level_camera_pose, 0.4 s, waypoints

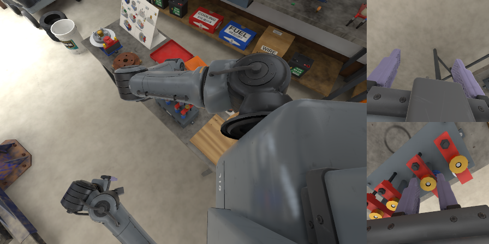R -16 850 485, -1 100 0, 32 1 -95, 32. L -301 718 -23, 0 100 0, 9 0 100, 94. Base. Head -85 68. Camera 1020, 0 93 38, 100 0 0
R496713371499600500532501405032 L425679244500600500509500600094 B500500500 E500500

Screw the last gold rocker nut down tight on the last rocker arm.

R497712372500600500593501464032
